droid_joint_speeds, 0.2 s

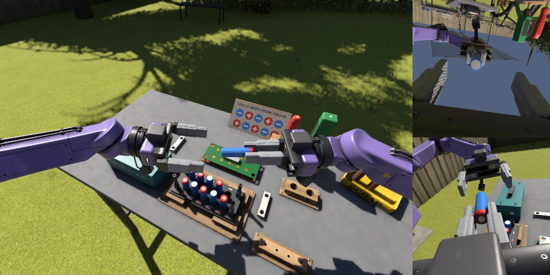R joints 101 79 80 129 6 -46 -72, 397 -80 256, 2 99 -10, 100 -2 1, 20. L joints 119 65 59 125 24 -40 -91, 408 31 251, -2 -100 -9, 100 -2 0, 94. Torso joints 671. Base. Head 3 45. Camera 131 4 569, 70 3 -71, 5 -100 0

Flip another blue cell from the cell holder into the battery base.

[-0.13, -0.06, 0.03, 0.02, 0.29, 0.05, -0.36, 0.88, -0.15, 0.05, 0.13, 0.11, 0.17, 0.09, -0.25, 0.00, 0.000, 0.000, 0.000, 0.00, 0.00, 0.00]
